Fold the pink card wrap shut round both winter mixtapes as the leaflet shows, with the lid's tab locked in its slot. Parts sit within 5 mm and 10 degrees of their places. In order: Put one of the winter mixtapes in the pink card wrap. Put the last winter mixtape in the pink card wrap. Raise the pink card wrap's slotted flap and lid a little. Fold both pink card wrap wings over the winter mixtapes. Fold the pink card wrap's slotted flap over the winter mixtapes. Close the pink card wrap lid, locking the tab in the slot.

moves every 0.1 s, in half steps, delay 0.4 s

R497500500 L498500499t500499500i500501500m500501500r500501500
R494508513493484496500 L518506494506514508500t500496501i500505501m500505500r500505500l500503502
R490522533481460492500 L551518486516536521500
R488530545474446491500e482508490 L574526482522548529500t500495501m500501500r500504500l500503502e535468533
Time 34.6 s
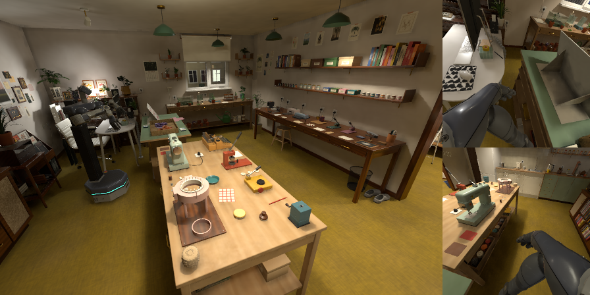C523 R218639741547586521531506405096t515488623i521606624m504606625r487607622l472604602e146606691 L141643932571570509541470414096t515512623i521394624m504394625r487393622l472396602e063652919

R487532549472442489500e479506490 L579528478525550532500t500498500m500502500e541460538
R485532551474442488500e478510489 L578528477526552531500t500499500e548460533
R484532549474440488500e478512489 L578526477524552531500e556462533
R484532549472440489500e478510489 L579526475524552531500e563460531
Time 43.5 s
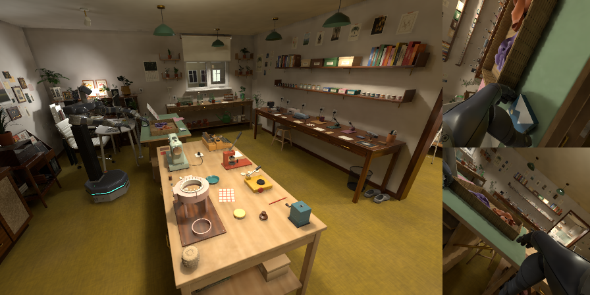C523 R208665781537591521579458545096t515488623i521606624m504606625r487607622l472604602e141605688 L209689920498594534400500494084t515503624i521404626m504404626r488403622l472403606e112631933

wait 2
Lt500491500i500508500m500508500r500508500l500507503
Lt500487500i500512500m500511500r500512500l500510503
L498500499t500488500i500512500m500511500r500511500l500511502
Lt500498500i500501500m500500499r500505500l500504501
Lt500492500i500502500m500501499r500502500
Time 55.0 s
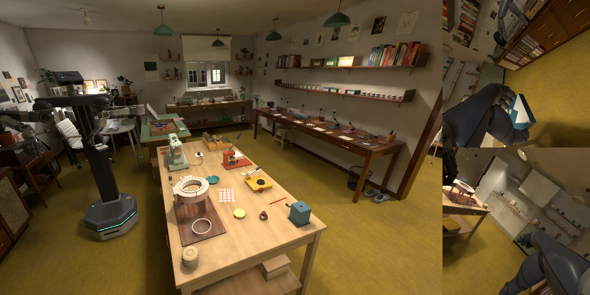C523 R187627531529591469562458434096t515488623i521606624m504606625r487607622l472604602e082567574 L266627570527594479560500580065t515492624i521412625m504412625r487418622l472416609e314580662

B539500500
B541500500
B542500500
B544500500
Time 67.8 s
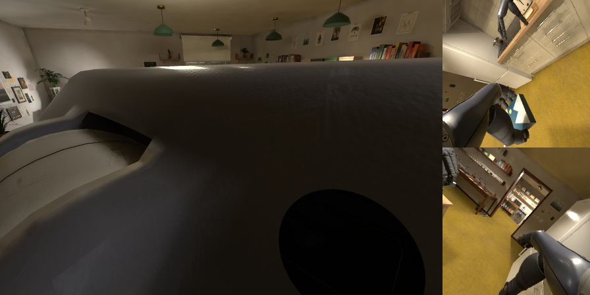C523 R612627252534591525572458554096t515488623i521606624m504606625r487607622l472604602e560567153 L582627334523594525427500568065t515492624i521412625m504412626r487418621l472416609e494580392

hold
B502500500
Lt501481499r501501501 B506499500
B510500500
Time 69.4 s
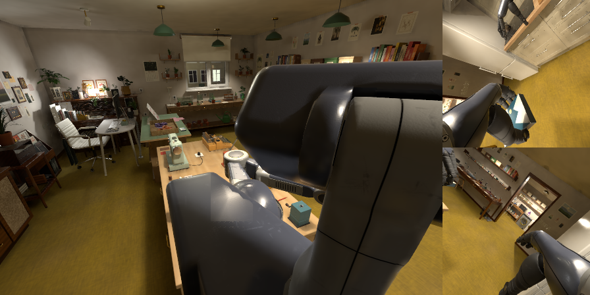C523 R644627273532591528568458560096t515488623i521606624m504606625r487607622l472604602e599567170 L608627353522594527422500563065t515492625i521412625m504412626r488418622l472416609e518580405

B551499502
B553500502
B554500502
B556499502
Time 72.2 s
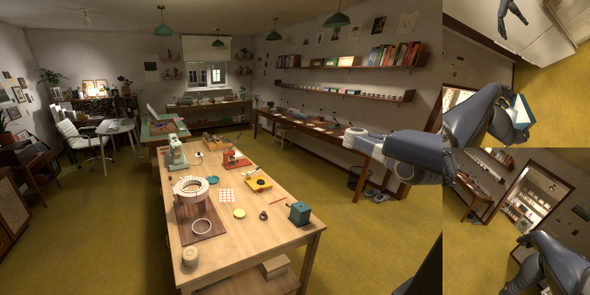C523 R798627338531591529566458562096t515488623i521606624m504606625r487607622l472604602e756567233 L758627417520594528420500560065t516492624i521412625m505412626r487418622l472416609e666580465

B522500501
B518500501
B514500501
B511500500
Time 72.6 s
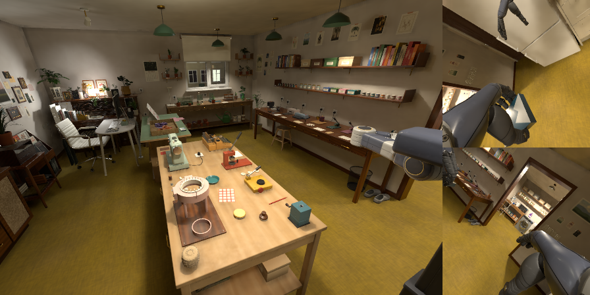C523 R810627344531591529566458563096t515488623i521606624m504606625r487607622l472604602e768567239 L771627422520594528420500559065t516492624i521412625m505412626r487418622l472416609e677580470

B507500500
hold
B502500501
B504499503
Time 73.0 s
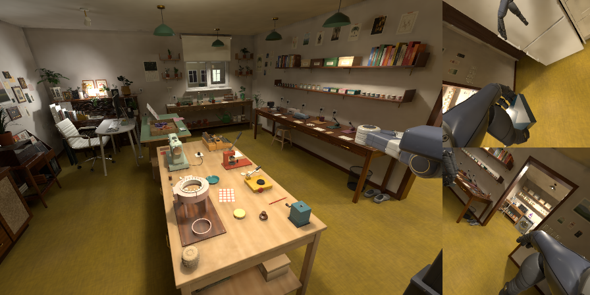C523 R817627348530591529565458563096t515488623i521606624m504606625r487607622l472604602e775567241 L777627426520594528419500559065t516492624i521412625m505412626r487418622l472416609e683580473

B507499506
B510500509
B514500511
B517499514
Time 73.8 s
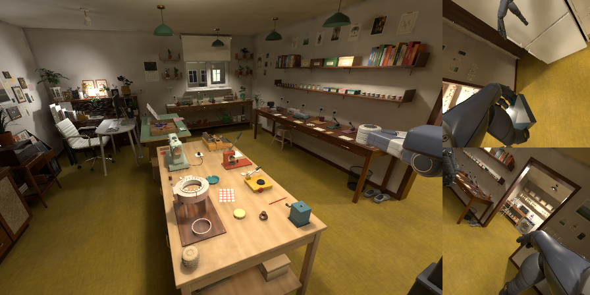C523 R823627354530591530563458565096t515488623i521606624m504606625r487607622l472604602e786567248 L781627431519594528418500557065t516492624i521412625m505412626r487418622l472416609e686580475

B531499526
B534499528
Lt499481498m500507499r501502499 B537499530
B540499532
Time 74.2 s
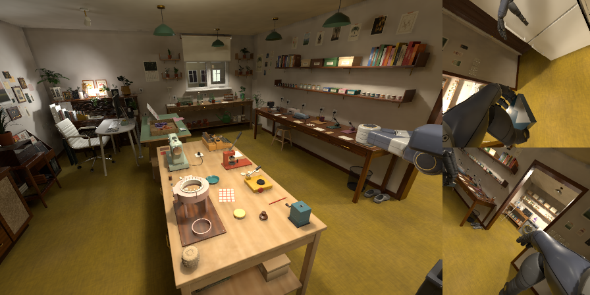C523 R832627366528591532559458568096t515488623i521606624m504606625r487607622l472604602e802567258 L785627440518594530414500551065t516492624i521412625m505412626r487418622l472416609e687580478

B542499535
B544499537
B546499538
B548499539
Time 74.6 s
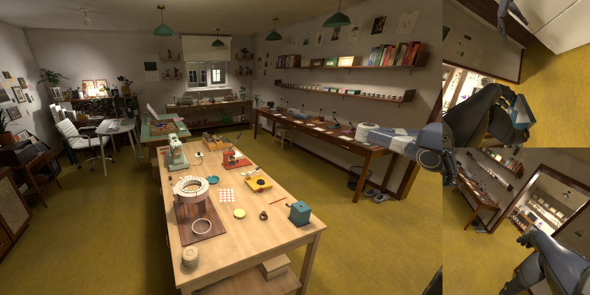C523 R844627384525591534553458574096t515488623i521606624m504606625r487607622l472604602e824567275 L790627454515594531410500543065t515492624i521412625m505412626r487418622l472416609e690580484

B550499541
B552499543
B554499545
B555500546
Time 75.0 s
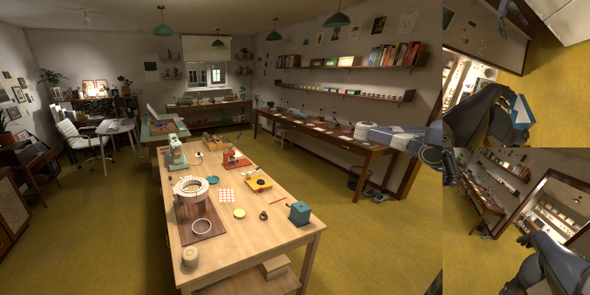C523 R856627410521591537544458579096t515488623i521606624m504606625r487607622l472604602e850567299 L795627472511594533406500533065t515492624i521412625m504412626r488418621l472416609e691580491

B556500547
B557499547
B559499548
B560499549
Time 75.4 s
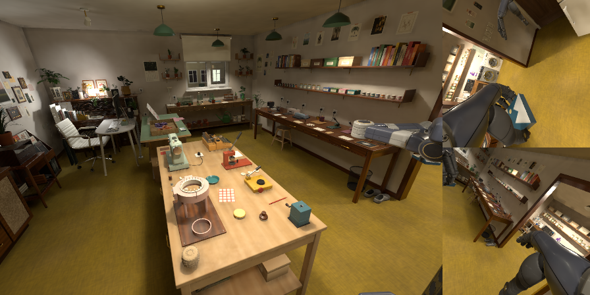C523 R867627441515591539533458584096t515488623i521606624m504606625r487607622l472604602e876567331 L798627495507594534402500520065t515492624i521412625m504412626r488418621l472416609e693580499

B560499550
B560500551
Lt501481499r500502500 B561500551
B562499551
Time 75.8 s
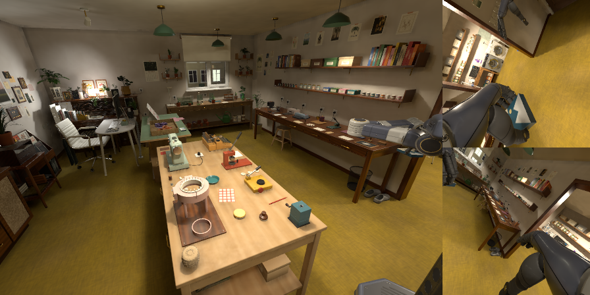C523 R874627476509591541520458588096t515488623i521606624m504606625r487607622l472604602e899567370 L797627519502594534400500505065t515492624i521412625m504412626r488418621l472416609e693580508

B562499551
B561500550
B560500550
B560499550
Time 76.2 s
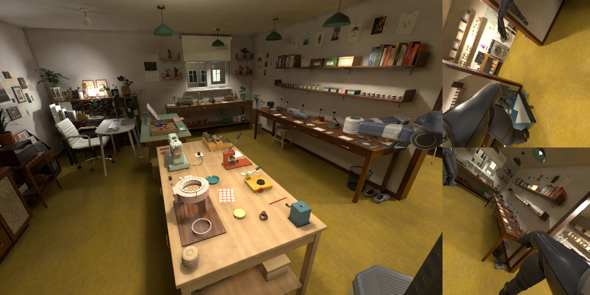C523 R875627515503591542506458590096t515488623i521606624m504606625r487607622l472604602e917567413 L793627545496594534401500489065t515492624i521412625m504412626r488418621l472416609e691580517

B560499550
B559499549
B558499548
B557499547
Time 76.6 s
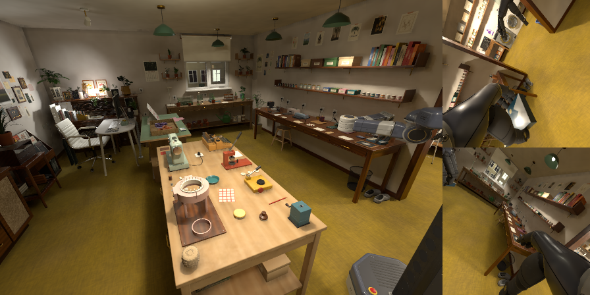C523 R870627553496591542492458590096t515488623i521606624m504606625r487607622l472604602e927567459 L784627570491594533404500474065t516492625i521412625m504412626r488418622l472416609e688580527

B556500546
B554500545
B553499543
B551499542
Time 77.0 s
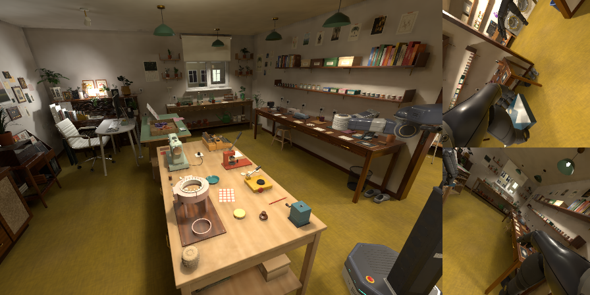C523 R860627588490591541478458588096t515488623i521606624m504606625r487607622l472604602e931567504 L773627592486594531409500459065t516492625i521412625m504412626r488418622l472416609e684580535

B549499541
B547499539
B545499537
B543499535
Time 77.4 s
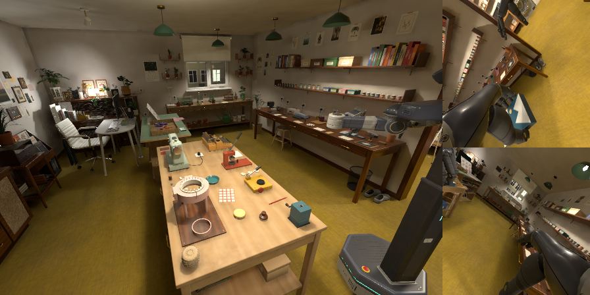C523 R846627619484591539466458584096t515488623i521606624m504606625r487607622l472604602e928567544 L759627611482594529415500447065t516492625i521412625m504412626r488418622l472416609e679580542

B540499533
B538499531
B535499530
B532499527
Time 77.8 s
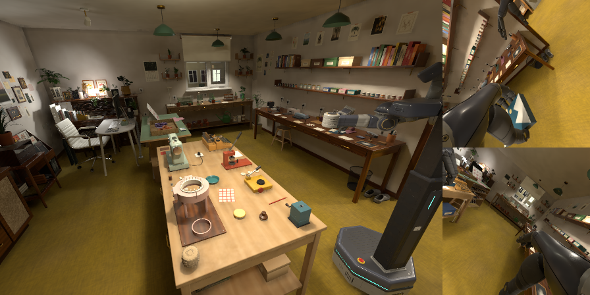C523 R831627644480591537456458579096t515488623i521606624m504606625r487607622l472604602e921567579 L745627625478594527422500437065t516492625i521412625m504412626r488418622l472416609e675580547

B530499525
B527499522
B524499520
B521499517
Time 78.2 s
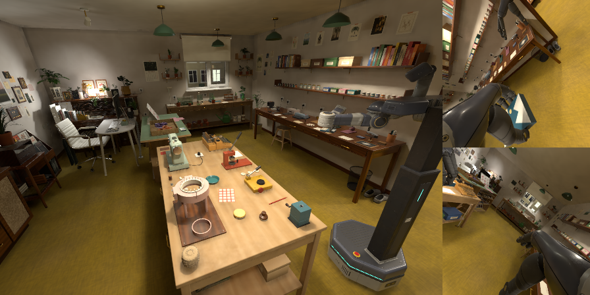C523 R816627662476591535449458575096t515488623i521606624m504606625r487607622l472604602e913567605 L733627636476594525428500430065t516492625i521412625m504412626r488418622l472416609e671580551

B518499515
B515499513
B512500510
B508500507
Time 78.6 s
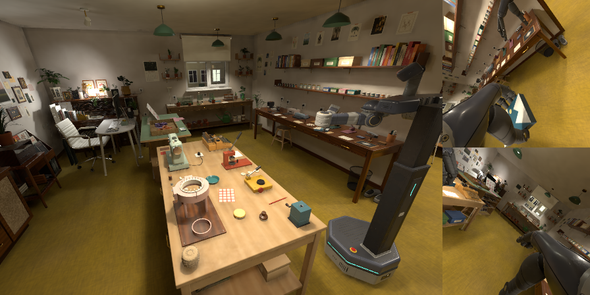C523 R805627674474591533444458571096t515488623i521606624m504606625r487607622l472604602e906567623 L724627642474594523433500426065t516492625i521412625m504412626r488418622l472416609e667580553

B505500504
hold
B502500500
B503500500
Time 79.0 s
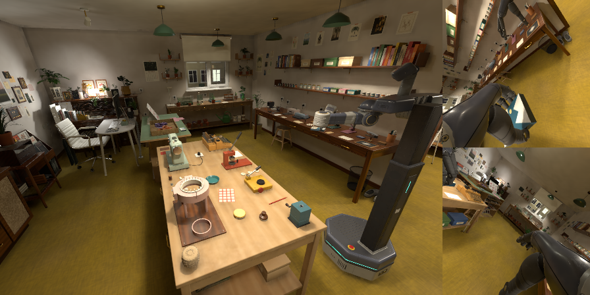C523 R799627680473591532442458569096t515488623i521606624m504606625r487607622l472604602e902567631 L719627645474594522436500423065t516492625i521412625m504412626r488418622l472416609e666580554

B505500500
B508500500
B511500500
B513500500
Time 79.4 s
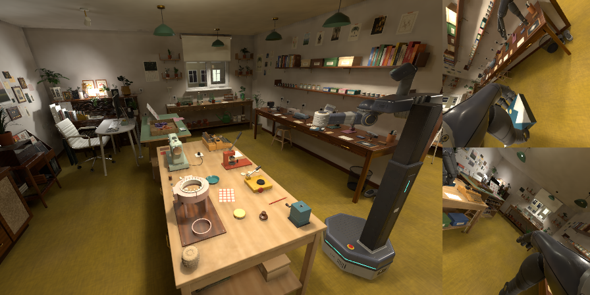C523 R798627681473591532441458569096t515488623i521606624m504606625r487607622l472604602e902567633 L718627646473594522436500423065t516492625i521412625m504412626r488418622l472416609e665580555

B515499500
B517499500
B519500500
B521500500
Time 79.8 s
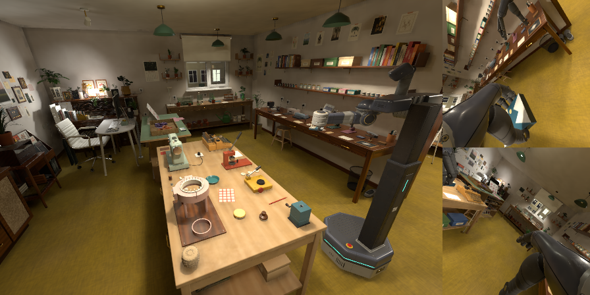C523 R797627685473591532441458569096t515488623i521606624m504606625r487607622l472604602e900567637 L716627650473594522436500423065t516492625i521412625m504412626r488418622l472416609e664580559

B524500500
B527500500
B529500499
B530500499
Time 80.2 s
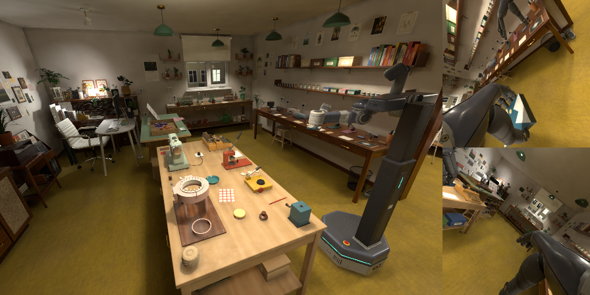C523 R794627692472591532441458569096t515488623i521606624m504606625r487607622l472604602e897567645 L714627657473594522436500423065t516492625i521412625m504412626r488418622l472416609e661580567

B532500500
B534500500
B536499500
B538499500
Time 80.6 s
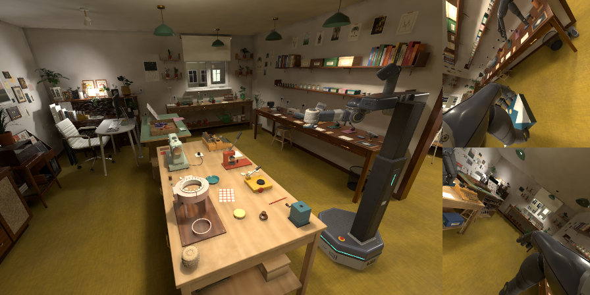C523 R790627704473591532441458569096t515488623i521606624m504606625r487607622l472604602e893567657 L710627669474594522436500423065t516492625i521412625m504412626r488418622l472416609e657580579

B540500500
B542500499
B544500499
B546500500
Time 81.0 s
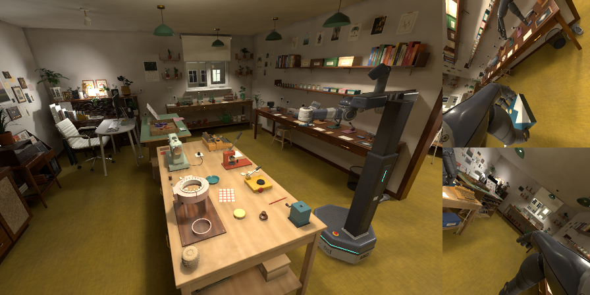C523 R785627718473591532441458569096t515488623i521606624m504606625r487607622l472604602e888567672 L705627683473594522436500423065t516492625i521412625m504412626r488418622l472416609e651580594

B547500500
B548499500
B550499500
B551499500
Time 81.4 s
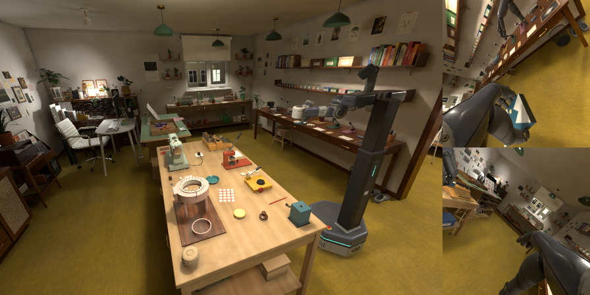C523 R779627736473591532441458569096t515488623i521606624m504606625r487607622l472604602e881567690 L698627701474594522436500423065t516492625i521412625m504412626r488418622l472416609e645580613

B552500499
B554500499
B555500500
B556499500
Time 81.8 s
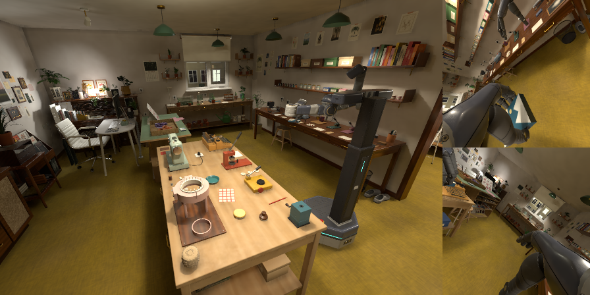C523 R771627757473591532441458569096t515488623i521606624m504606625r487607622l472604602e873567711 L691627722474594522436500423065t516492625i521412625m504412626r488418622l472416609e637580634

B557499499
B558500499
B559500500
B560500500
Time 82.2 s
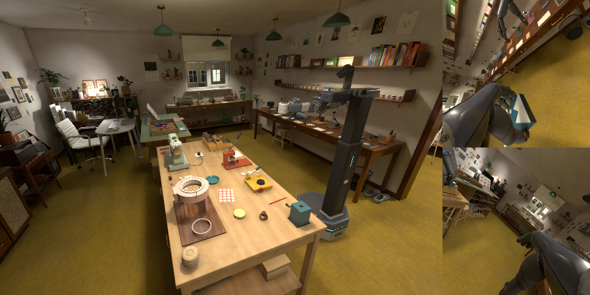C523 R763627780473591532441458569096t515488623i521606624m504606625r487607622l472604602e865567733 L683627745474594522436500423065t516492625i521412625m504412626r488418622l472416609e629580657

B560499500
B560499499
B561500499
B562500499
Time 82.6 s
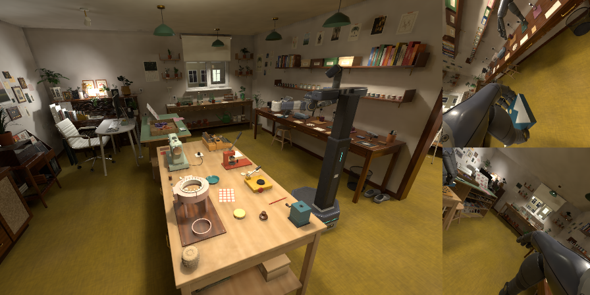C523 R755627804473591532442458569096t515488623i521606624m504606625r487607622l472604602e856567758 L674627769474594522436500423065t516492625i521412625m504412626r488418622l472416609e620580682

B562499500
B562499500
B562500500
B562500499
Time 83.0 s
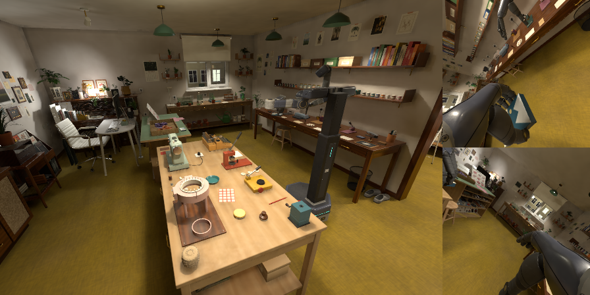C523 R746627830473591532442458569096t515488623i521606624m504606625r487607622l472604602e847567783 L665627795474594522436500423065t516492625i521412625m504412626r488418622l472416609e611580708

B562500499
B562499500
B562499500
B561500500
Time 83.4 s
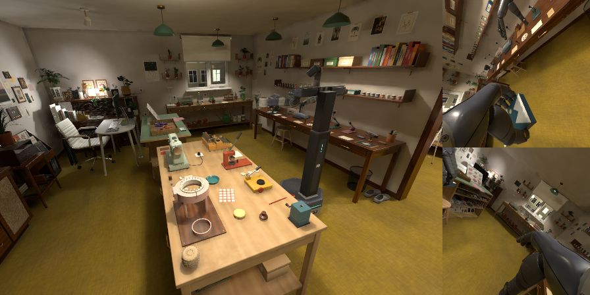C523 R736627856473591532442458569096t515488623i521606624m504606625r487607622l472604602e838567809 L656627822474594522436500424065t516492625i521412625m504412626r488418622l472416609e601580734

Lt499481498m499507499 B561500499
B560499499
B560499500
B559500500
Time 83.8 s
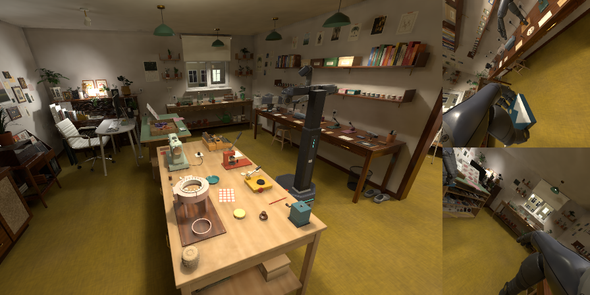C523 R727627882473591532442458570096t515488623i521606624m504606625r487607622l472604602e829567835 L647627848474594522435500424065t516492625i521412625m504412626r488418622l472416609e592580760

B558500499
B557500499
B557500500
B555499500
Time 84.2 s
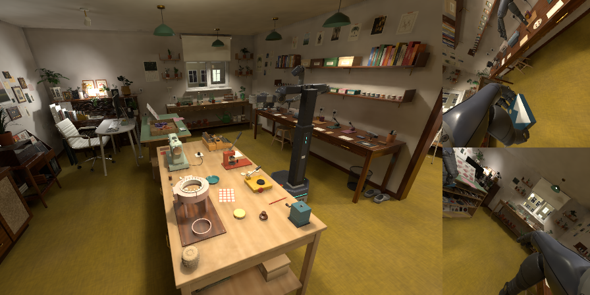C523 R719627907473591533442458570096t515488623i521606624m504606625r487607622l472604602e820567860 L638627873474594522435500424065t515492624i521412625m504412626r488418622l472416609e583580785

B554499500
B553500500
B552500499
B550499499
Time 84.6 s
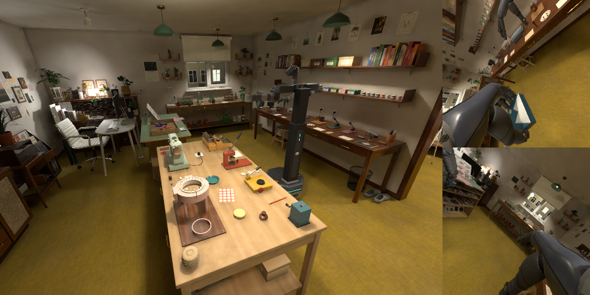C523 R710627931473591533442458570096t515488623i521606624m504606625r487607622l472604602e812567884 L629627897474594522435500424065t515492624i521412625m504412626r488418622l472416609e575580809

B549499500
B548500500
B546500500
B544500500
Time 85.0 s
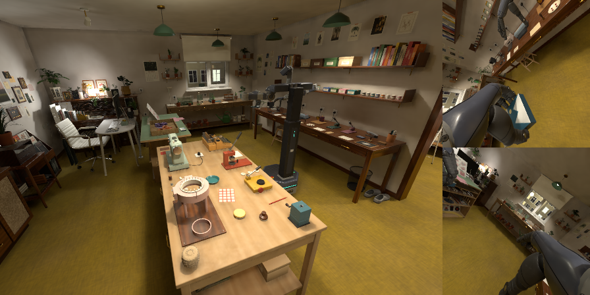C523 R703627954473591533442458570096t515488623i521606624m504606625r487607622l472604602e805567906 L622627920474594522435500424065t515492624i521412625m504412626r488418622l472416609e567580832

B543500499
B541500499
B539499500
B537499500
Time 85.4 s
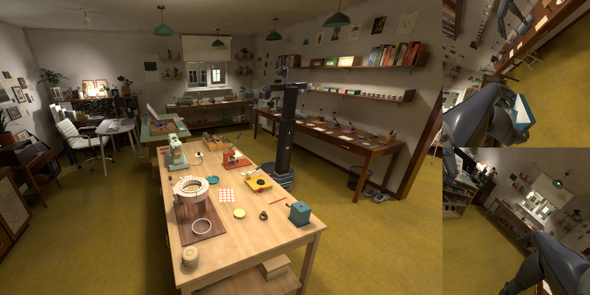C523 R696627974473591533442458570096t515488623i521606624m504606625r487607622l472604602e798567925 L615627940474594522435500424065t515492624i521412625m504412626r488418622l472416609e561580851

B535500500
B533500500
B532500500
B530500499
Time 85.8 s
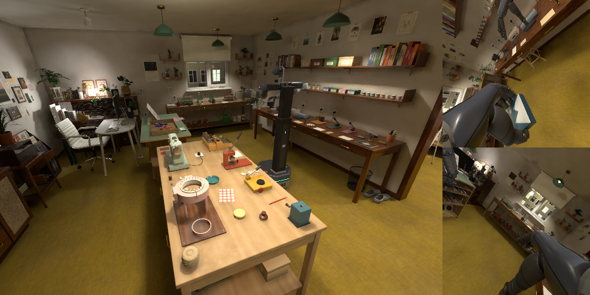C523 R690627991473591533442458570096t515488623i521606624m504606625r487607622l472604602e792567942 L609627957474594522435500424065t515492624i521412625m504412626r488418622l472416609e555580868

B527500499
B524500500
B522500500
B521499500
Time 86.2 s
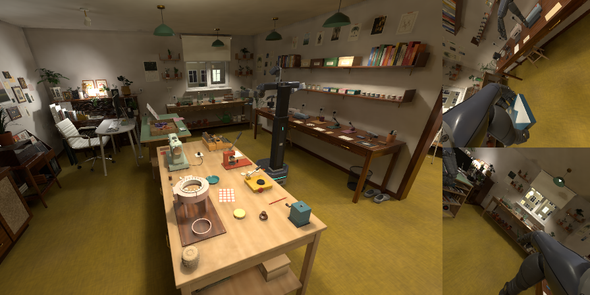C523 R685627999473591533442458570096t515488623i521606624m504606625r487607622l472604602e787567955 L604627970474594522435500424065t515492624i521412625m504412626r488418622l472416609e550580881

B519499500
B516500500
B513500500
B511500500
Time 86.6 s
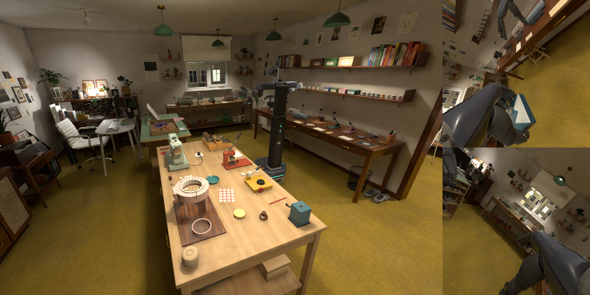C523 R682627999473591533442458570096t515488623i521606624m504606625r487607622l472604602e784567965 L601627981474594522435500424065t515492624i521412625m504412626r488418622l472416609e547580891

B509500500
B507500500
B504500500
hold
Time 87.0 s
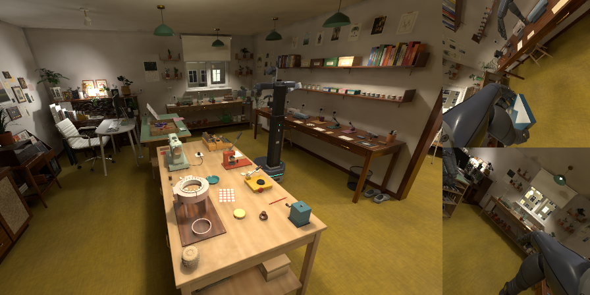C523 R680627999473591533442458570096t515488623i521606624m504606625r487607622l472604602e782567971 L599627987474594522435500424065t515492624i521412625m504412626r488418622l472416609e545580897

hold
hold
hold
B502499502
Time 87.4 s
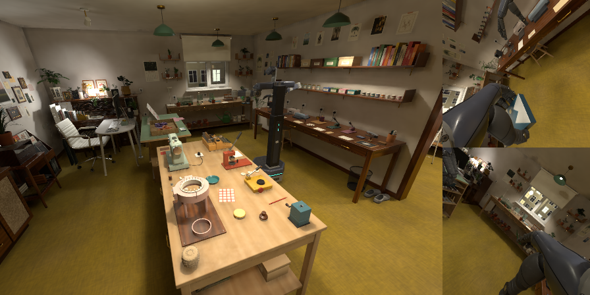C523 R679627999473591533442458570096t515488623i521606624m504606625r487607622l472604602e782567972 L598627990474594522435500424065t515492624i521412625m504412626r488418622l472416609e544580899

B505499504
Lt501481498m501508499r500501500 B507498506
B510497508
B513497510
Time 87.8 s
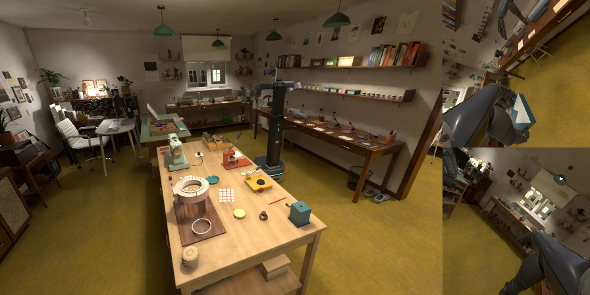C523 R679627999473591533442458570096t515488623i521606624m504606625r487607622l472604602e781567973 L598627989474594522435500424065t515492624i521412625m504412626r488418622l472416609e544580899

B515496512
B517495515
B520495517
B522495519
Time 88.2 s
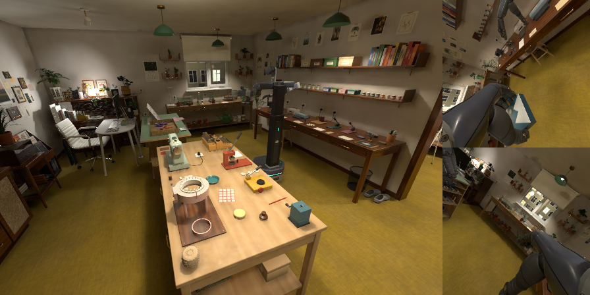C523 R676627999472591532441458569096t515488623i521606624m504606625r487607622l472604602e779567980 L596627992473594522437500423065t515492624i521412625m504412626r488418622l472416609e544580900

B524494521
B527493523
B530492524
B532492526
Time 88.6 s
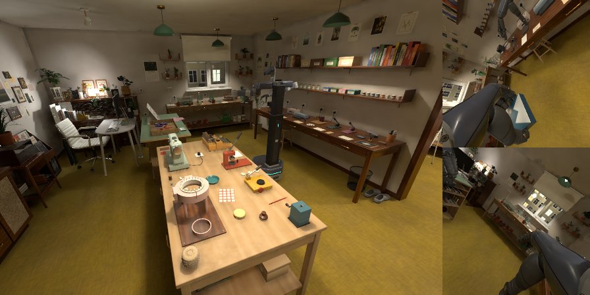C523 R669627999471591531438458566096t515488623i521606624m504606625r487607622l472604602e774567994 L591627996472594521440500420065t516492624i521412625m504412626r488418622l472416609e543580902

B534492529
B536491531
B538490532
B540490533
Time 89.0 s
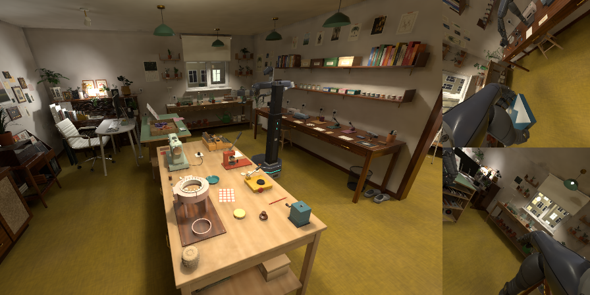C523 R658627999469591529433458561096t515488623i521606624m504606625r487607622l472604602e765567999 L582627999471594519446500416065t516492624i521412625m504412626r488418622l472416609e541580906

B542490535
B544490537
B546489539
B548488540
